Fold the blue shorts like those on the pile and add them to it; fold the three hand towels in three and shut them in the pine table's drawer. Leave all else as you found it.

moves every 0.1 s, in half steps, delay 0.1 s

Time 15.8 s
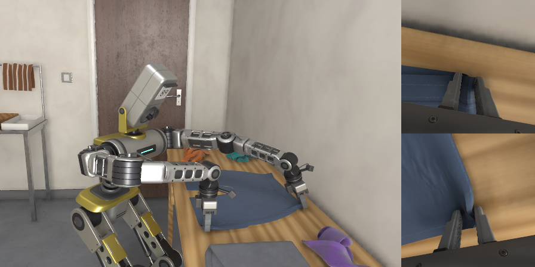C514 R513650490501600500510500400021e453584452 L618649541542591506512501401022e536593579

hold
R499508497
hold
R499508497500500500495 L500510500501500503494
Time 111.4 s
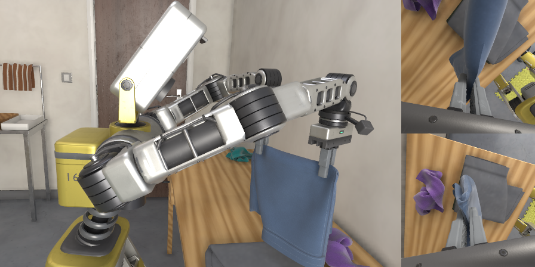C514 R581569423500600500422500438007e526525377 L548569464500600500422500438007e517528528

R503498488498480499500 L474500462500480500500e501480477
R504498483500478500500 L477500457500478500500e505482470
R503500481500478500500 L479500451499478502500e508484465
R503500481500480500500 L481500452499480502500
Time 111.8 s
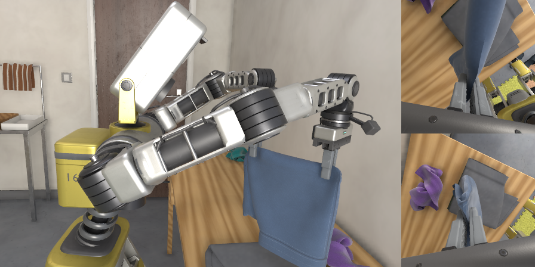C514 R581569420500600500433500426007e526525375 L542569456501600500433501426007e518524522

R503498481500480500500 L481498452500480500500
R503498481500480500500 L481498452500480500500
R503500481500480500500 L480498449500480500500
R502500482500478500500 L480500449500480500500
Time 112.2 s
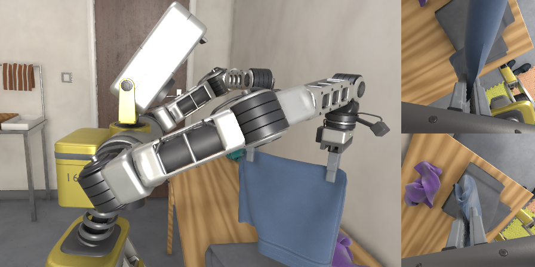C514 R582569416500600500444500417007e526526372 L538569445500600500444500417007e520521513

R502500482500478500500 L481500452500480500500
R505498482500480500500 L482500453500478500500
R504500483498480499500 L486500451498480499500e498482458
R502500482499482497500 L489500450498482499500e496484457
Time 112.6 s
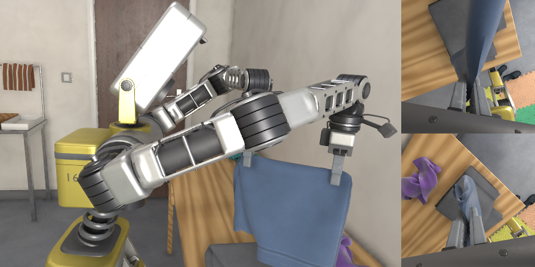C514 R583569411500600500460500408007e525527369 L534569433500600500459500409007e520518504

R502500482499482497500 L491500451498482499500e497488456
R502500482499480497500 L492500450499480497500
R502500485499480497500 L492500450499480497500
R501500484500482500500 L491500451498482499500
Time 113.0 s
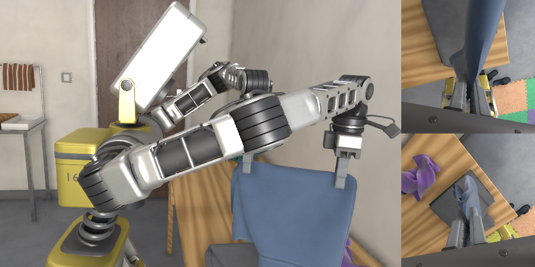C514 R583570408502600500471500404007e525527365 L533569424502600500471501404007e519515493

R501500484500482500500 L492502452498482499500
R501502484499482497500e494496487 L493502451499482497500
R501502484499480497500e492496486 L492500450499482497500
R501500484499480497500 L492500450499480497500
